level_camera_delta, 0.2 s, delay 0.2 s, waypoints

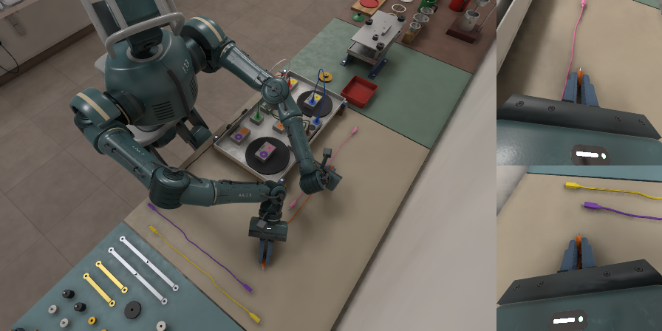R 46 909 219, -12 64 -76, -99 0 16, 10. L 290 909 532, 49 64 59, 77 -1 -63, 9. Base. Camera 924, 0 86 52, 100 0 0

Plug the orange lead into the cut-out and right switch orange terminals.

R500498500501500500490 L501497500498500500491 B500500500
